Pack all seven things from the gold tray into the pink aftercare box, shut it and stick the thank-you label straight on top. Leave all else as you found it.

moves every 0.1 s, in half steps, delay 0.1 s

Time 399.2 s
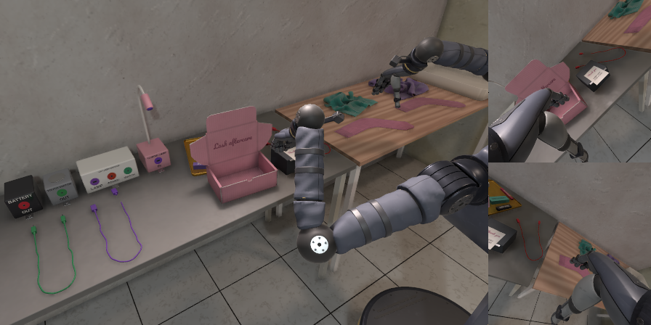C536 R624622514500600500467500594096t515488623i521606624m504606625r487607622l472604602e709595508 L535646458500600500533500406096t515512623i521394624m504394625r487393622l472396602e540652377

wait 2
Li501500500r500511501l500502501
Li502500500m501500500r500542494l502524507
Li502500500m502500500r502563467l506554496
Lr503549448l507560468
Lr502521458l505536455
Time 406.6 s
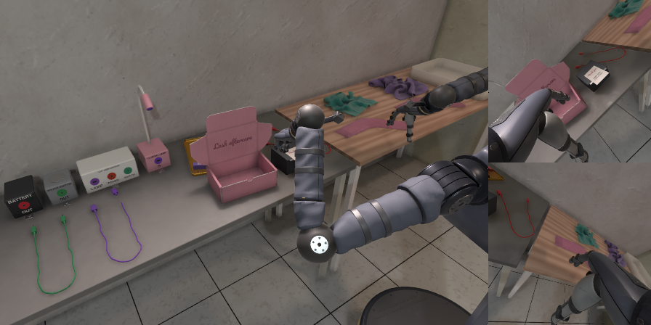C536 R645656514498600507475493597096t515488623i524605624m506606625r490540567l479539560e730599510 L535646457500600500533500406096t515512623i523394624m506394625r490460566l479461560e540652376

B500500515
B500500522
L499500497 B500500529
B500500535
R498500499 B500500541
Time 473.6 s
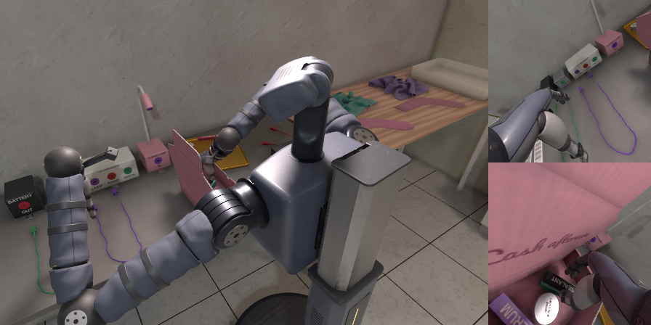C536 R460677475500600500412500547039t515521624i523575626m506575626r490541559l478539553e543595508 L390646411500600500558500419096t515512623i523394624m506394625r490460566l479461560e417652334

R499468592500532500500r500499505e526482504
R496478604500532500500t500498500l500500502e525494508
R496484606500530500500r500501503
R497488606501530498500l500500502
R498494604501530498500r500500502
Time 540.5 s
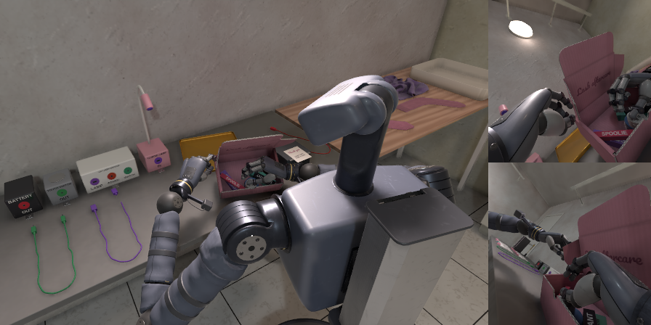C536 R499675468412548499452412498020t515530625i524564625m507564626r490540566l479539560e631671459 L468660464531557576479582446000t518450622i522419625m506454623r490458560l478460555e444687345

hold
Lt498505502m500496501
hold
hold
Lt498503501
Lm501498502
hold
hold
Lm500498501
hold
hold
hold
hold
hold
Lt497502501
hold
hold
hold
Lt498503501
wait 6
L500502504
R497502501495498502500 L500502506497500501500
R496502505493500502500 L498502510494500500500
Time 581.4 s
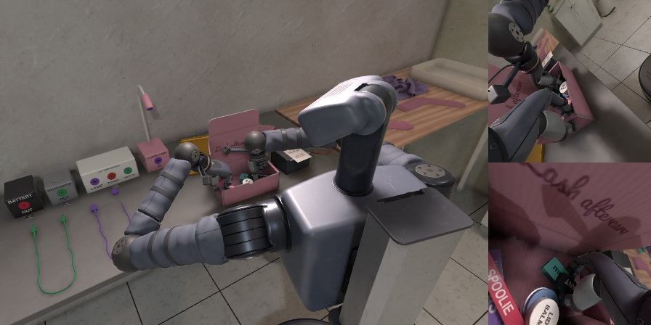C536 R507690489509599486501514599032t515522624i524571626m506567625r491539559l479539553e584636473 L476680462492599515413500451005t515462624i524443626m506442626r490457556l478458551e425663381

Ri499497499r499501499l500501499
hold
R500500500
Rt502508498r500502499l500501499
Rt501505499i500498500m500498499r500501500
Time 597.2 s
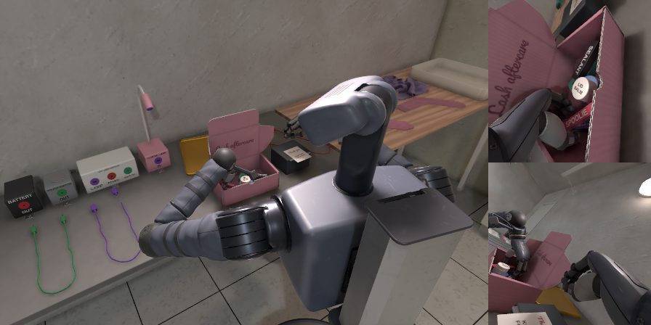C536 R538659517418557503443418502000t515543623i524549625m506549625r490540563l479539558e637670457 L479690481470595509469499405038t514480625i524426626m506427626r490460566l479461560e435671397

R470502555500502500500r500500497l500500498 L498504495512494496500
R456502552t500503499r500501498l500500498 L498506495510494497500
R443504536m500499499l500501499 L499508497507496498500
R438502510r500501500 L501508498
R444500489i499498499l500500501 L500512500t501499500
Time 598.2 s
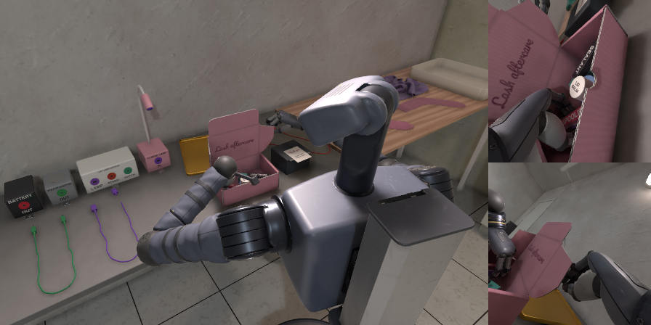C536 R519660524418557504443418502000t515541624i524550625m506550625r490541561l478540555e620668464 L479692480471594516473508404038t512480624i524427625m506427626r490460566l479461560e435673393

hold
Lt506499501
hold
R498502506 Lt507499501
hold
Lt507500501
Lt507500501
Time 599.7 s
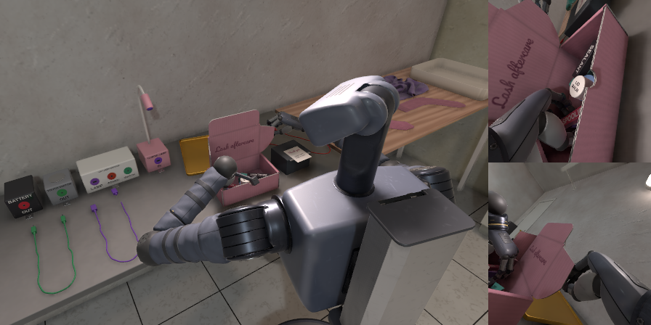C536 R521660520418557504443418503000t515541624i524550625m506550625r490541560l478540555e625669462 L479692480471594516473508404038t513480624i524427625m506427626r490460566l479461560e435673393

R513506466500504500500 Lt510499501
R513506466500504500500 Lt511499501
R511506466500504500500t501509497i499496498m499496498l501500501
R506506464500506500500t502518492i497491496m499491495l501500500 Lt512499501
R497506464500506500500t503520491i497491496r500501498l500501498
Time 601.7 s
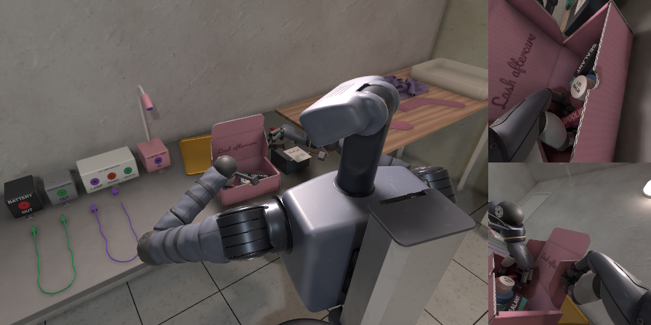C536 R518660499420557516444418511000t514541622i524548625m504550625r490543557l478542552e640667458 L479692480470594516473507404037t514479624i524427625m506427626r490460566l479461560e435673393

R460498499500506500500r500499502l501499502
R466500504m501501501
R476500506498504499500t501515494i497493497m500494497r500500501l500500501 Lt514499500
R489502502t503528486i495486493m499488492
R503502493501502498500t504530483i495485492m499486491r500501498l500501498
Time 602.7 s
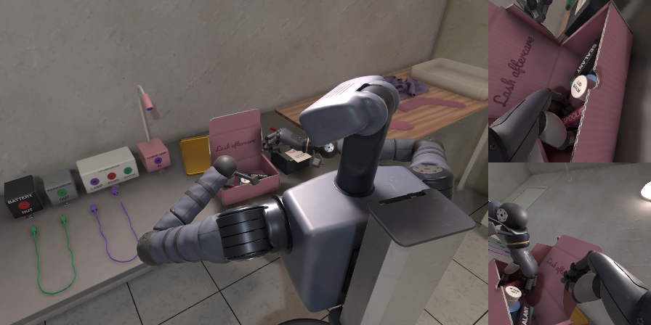C536 R518660491421557522445418515000t515546620i525550625m504548624r490543557l478542551e648644463 L479692480470594516473507404037t515479625i524427625m506427626r490460566l479461560e435673393

Rr500499501l501499501
Rm500501501r500499503l501499503
R497502503500500500500t501513495i498492496m500493496r500499503l501499503
Rt503527487i495485493m500486492 Lt514500501
Rt505532482i494484491m499484489r500500499l500500499
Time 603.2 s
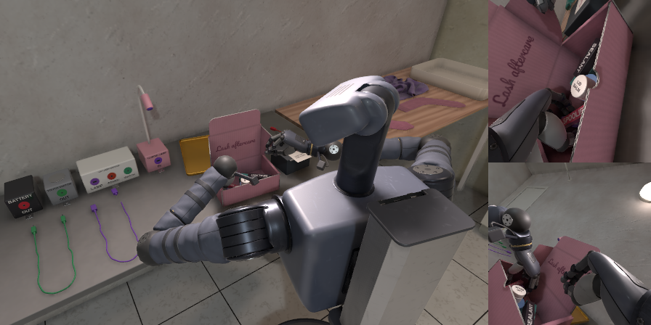C536 R520660489421557522445418516000t515545620i525548625m504549624r490542559l479541554e649643463 L479692480470594516473507404038t515479623i524427625m506427626r490460566l479461560e435673393

Rt503521489i495491496m498488493r500501497l500501498
R497498503t500513493i497495498m496493496
R496490499t499505497i498498499m496497499r500501498l500501498
R493472497499502497500t497496500i499502501m497501501r500501498l500501498
R487452501500506496500t499493502i500503502m500503502
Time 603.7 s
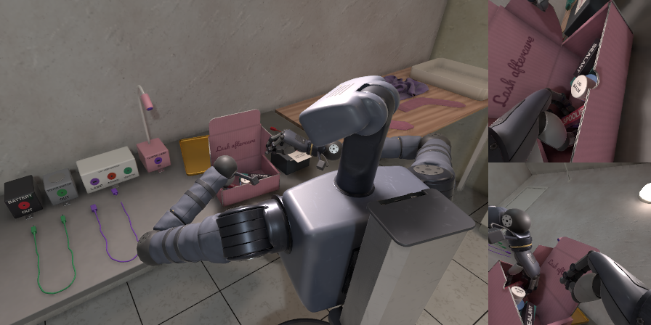C536 R519658488421557522445418516000t515548620i525549625m504549624r490543556l478542551e648638464 L479692480470594516473507404038t515480624i524427625m506427626r490460566l479461560e435673393

R479432509498510495500r500499501l501499501 Lt514499501
R475420514497512492500r500498503l501498503
R470414521497512492500t500502499i499498499m500498499r500498504l501498504
R464416527495514492500t502518492i497491496m500490494e446354494
R459418533495514492500t504530483i495486492m499484489r500500501l500500501e433344480
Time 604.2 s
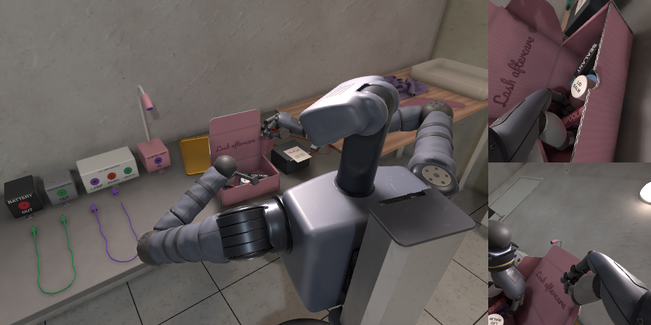C536 R514638491426562528442421523000t514543621i525548625m504550625r490541559l479540553e638605467 L479692480470594516473507404037t515479625i524427625m506427626r490460566l479461560e435673393

R458416537497514490500t504525486i496490494m501488492r500501497l500501498e426348465 Lt513500500
R454426540497514490500t502514493i500494497m500492496r500501497e422372459
R451444550497514492500t500506496i501497499m497496498l500501498e411396459
R450468558497514492500t498497500i500504502m499500500r500501498l500501498e406424466
R450496562498514493500t498490503i500505502m502504502e411456480
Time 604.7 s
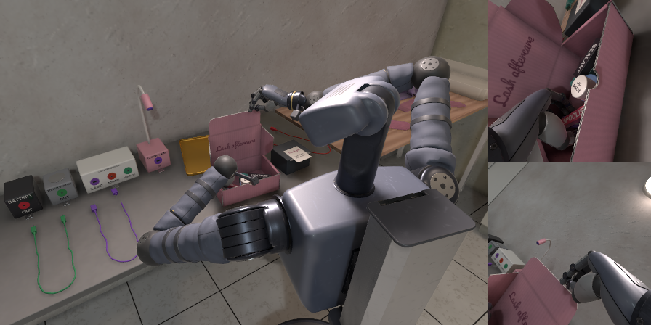C536 R502619502435568534440427533000t515550618i525547624m503547623r490542557l478541552e617575458 L479692480470594516473507404037t515479624i524427625m506427626r490460566l479461560e435673393

R461520545498510495500m501503502r499500500l501500500e429484494 Lt512500501
R484536513499506497500i501502501r500499502l501499502
R504538484502502501500t497492503r500499503l501499503 Lt512501501
R515530467504500506500r500499503
R518520460505500508500l500499502
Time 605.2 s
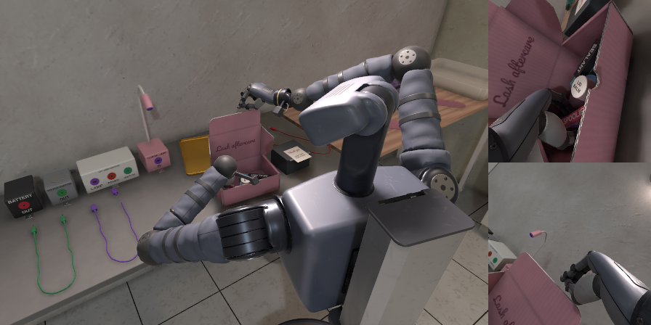C536 R498625506439570538441428536000t515546619i526552626m505549625r490542558l479541553e609573457 L479692480470594516473507404037t515479625i524427625m506427626r490460566l479461560e435673393

R519520456505500508500t498499500i499498499m500499499r500500502 Lt512501500
R518526460505500510500t499512494i497491496m499492495r500500501
R514534463505500510500t501524486i494484492m499486491r500500499l501501499 Lt511501500
R512542468505498508500t502524485i495486493m500486491r500501498
R509550478503498508500i498486492r500501497l500501498e509544531
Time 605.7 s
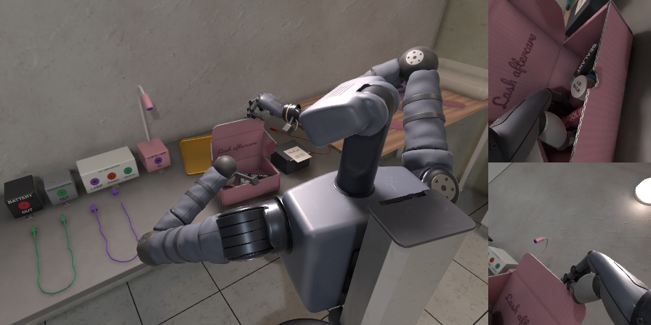C536 R503628494433561543448421532000t514554616i520548625m505549624r490542559l479541554e613574458 L479692480470594516473508404037t514479624i524427625m506427626r490460566l479461560e435673393

R504560484502498505500t504519489i500485492m498484490l500501498e506554539
R501570492r500501498e506560541 Lt511502501
R498572499498500499500i499483492m498482490e506566541
R497564501t504519489i497482492l500500499e509570538
R496556505i496481491e509568533 Lt511502501
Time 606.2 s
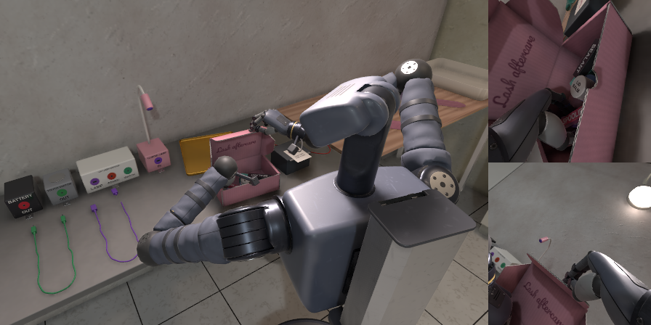C536 R505640489431557544451418530000t515555617i522548625m506548624r490543557l478542551e616588467 L479692480471594516473508404037t514479624i524427625m506427626r490460566l479461560e435673393

R492552514t503517490i496483491m498484490e506568530
R494546515t502514493i495486493m498487492e510558523
R507536505t502511496i496489495m499490494r500499501l501500501
R521522489t502511495i496489494m499489493
R532508472t502512494i496488494 L497528501
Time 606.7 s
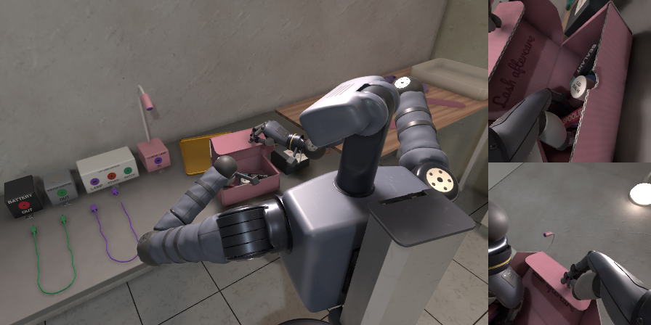C536 R506649489431557544451418530000t515555618i523549625m505549625r490543557l478542551e619599471 L479692480471594516473508404037t514479624i524427625m506427626r490460566l479461560e435673393

R535500466t503510494i498488495m501489493r499500499
R526500476t501502498i499494498m501493496r499501498l499501498
R513500488t499493502i498500500m501499500r500501498
R503500497t498488505i499502501m501504503r500501498
Rr500500501l501499501
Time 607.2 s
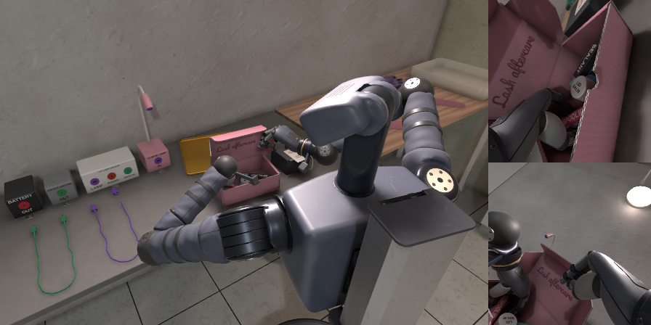C536 R513649482431557543451418530000t516554618i525548625m505546623r490543555l477543550e625598470 L479692480471594516473507404038t514479624i524427625m506427626r490460566l479461560e435673393

Rt497489504r500499503l501498503
Ri499500500r500499504l501498504
Ri499500500m500503501r500499503
Rt496490503i501500500m500503502
R496504505t496489503l501500501
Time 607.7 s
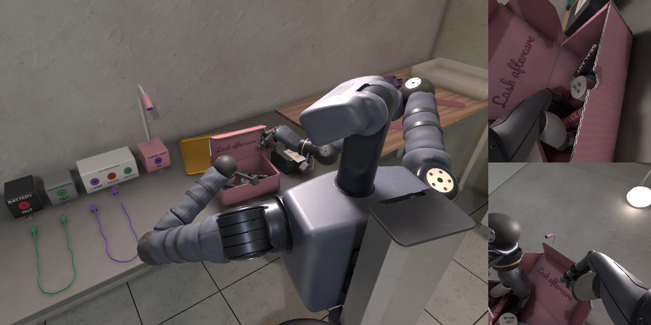C536 R513648482431557543451418530000t516553618i526550626m505546624r490542560l478540554e625598470 L479692480471594516473507404038t514479624i524427625m506427626r490460566l479461560e435673393

R496506505i501501500m499504502r500500501
Rt495490502
hold
hold
R500502504t495490503i503504501m499505503 L497520501
R504502506498498499500t495486504i503508502m499509504r500499501l500500501 L497510501
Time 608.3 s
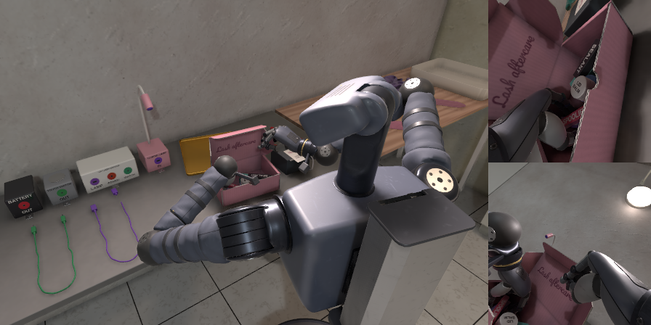C536 R513649482431557543451418530000t515551617i526548625m504545623r490542560l479540555e625599470 L479692480471594515473507404037t514479624i524427625m506427626r490460566l479461560e435673393

R510504506t495476504i504517503m500520504r500500502l500500502 L499500497
R519504507498496499500t495469504i504524504m499527504r500501503e532518495 L502492494
R528504506497494501500t497476502i501522502m500522501r500500503l500500502e554528493 L504482495t506502500
R536502507497494501500t501489501i499510500m501511500e556526488 L503472497t499501500
R539504509496492500500t502497501i499508499m502504499l500500502e558520482 L506460496t493499499
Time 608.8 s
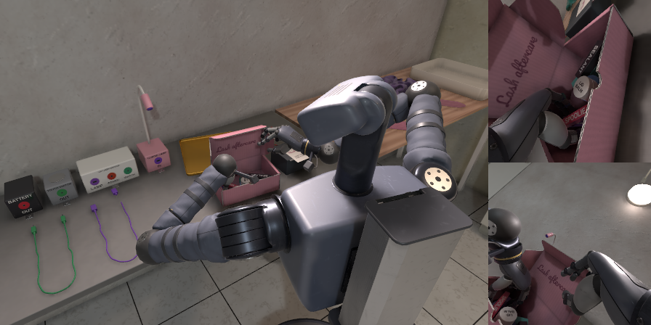C536 R518650484429558540450419530034t510521621i528568629m504572627r490542564l478540557e635603468 L479689480471595515473508404039t524481625i524427625m506427626r490460566l479461560e434672394

R544506508496490500500t502500501i499506498r500499501e571530476 L510450491t492498499
R549506513496490500500t502501501i498507498e583544470 L522446483
R553504514496488500500t501501501i498503498r500499501l500499501 L532446474501500498500t497500500
R549502517494486500500t501501501i498500498 L526446465501504496500
R544500519494486500500i499498499m500499500r500500501l501499501 L514448458502508490500
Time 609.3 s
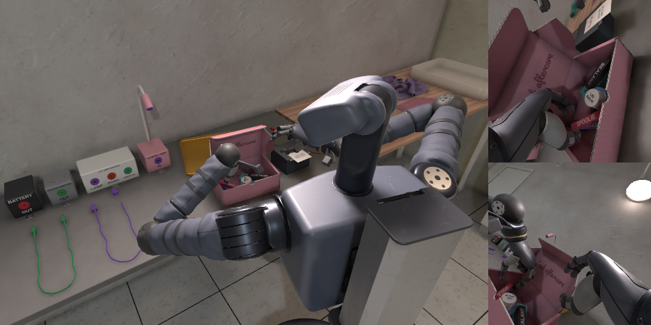C536 R530651487426560530447420528039t513520623i525575627m505574626r490540565l478539559e654612460 L484675475472595516473509404038t516480624i524427625m506427626r490460566l479461560e435668399

R537498521494484500500t501500501e546538469 L501458458505516482500
R531496525494484500500e535536475 L496470462507520477500
R519494529492486499500t501501501i499499499m501500499e515520489 L491478467508522475500
R509492531492486499500e495492502 L490482470505522476500e468488428
R495488530494486500500 L486480469506522474500
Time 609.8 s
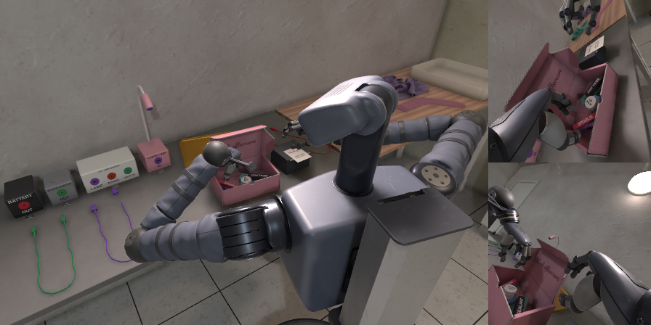C536 R538650493423561516443422526037t514521624i524572625m506573625r490540566l479539560e661618455 L485666465493597524460520410038t515480624i524427625m506427626r490460566l479461560e427665384

R484484530494484500500 L480476464508522473500
R475482531492484499500 L462472460507520477500
R469478531492486499500 L441466458505516482500
R465480529494488500500e449474527 L425464462503510486500e481448405
R464482527496490500500e451486526 L413464470e491464424
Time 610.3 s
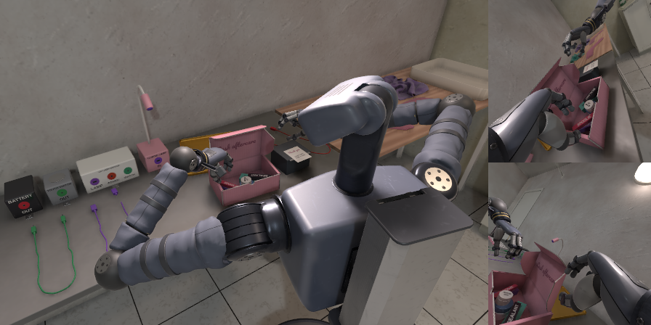C536 R533645501422563502439424523036t514521624i524572625m506573625r490540566l479539560e648606462 L476658455516594529451534420038t515480624i524427625m506427626r490460566l479461560e420654358

R465484525496490500500e457490522 L417462492506502490500
R470486523496492500500e465498519 L430460516512504481500
R476490518497494501500 L451464539516504474500
R482492514497496501500 L476470555518504470500
R488494508 L496476561518504470500
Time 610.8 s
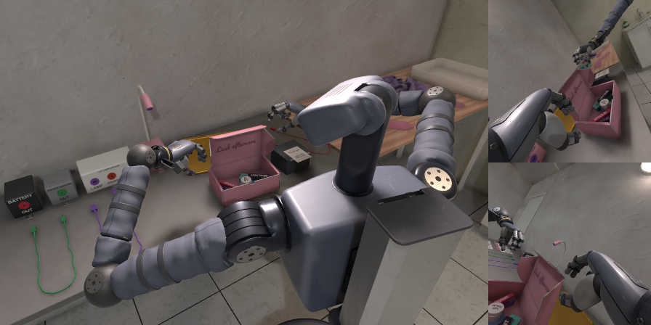C536 R524641506422562494438424520036t514521624i524572625m506573625r490540566l479539560e638604467 L458647459533587538455550426038t515480624i524427625m506427626r490460566l479461560e422660358

R492496505 L503480563520504471500
R497496503500500500500 L507480565520504471500
L508482563520504471500
R500500500 L506486552516504476500
L503490536510502485500
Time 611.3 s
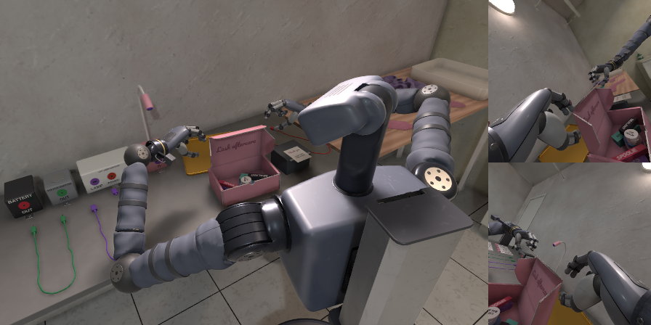C536 R523640507422562493438425521036t514521624i524572625m506573625r490540566l479539560e637604467 L460641476556567549469572438038t515480624i524427625m506427626r490460566l479461560e429672375

L502494518505500491500
L502498505
hold
hold
hold
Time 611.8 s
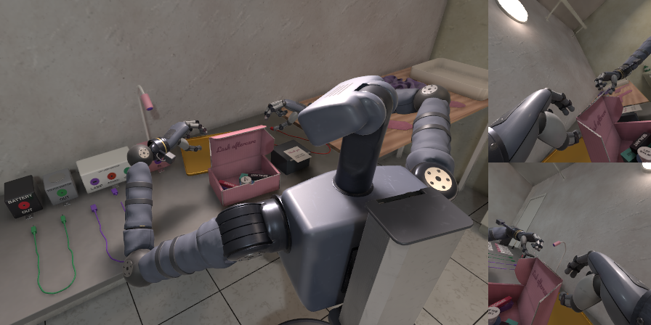C536 R523640507422562493438424521036t514521624i524572625m506573625r490540566l479539560e637604467 L461640480559562551472576441038t515480624i524427625m506427626r490460566l479461560e430673377

hold
hold
R503498497
R504496495
hold
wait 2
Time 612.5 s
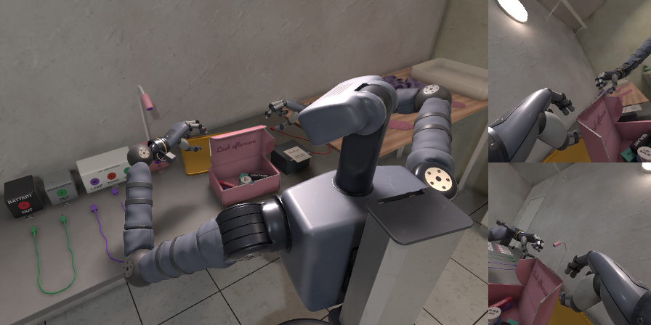C536 R523640507422562493438424521036t514521624i524572625m506573625r490540566l479539560e638603467 L461640480559562551472576441038t515480624i524427625m506427626r490460566l479461560e430673377

R493502497 L506502502
R485504494 L515502506
R476508491498498499500 L525506512
R468510488 L531508514
R467512485 L534512513
R472516483503500503500 L529516507504500501500
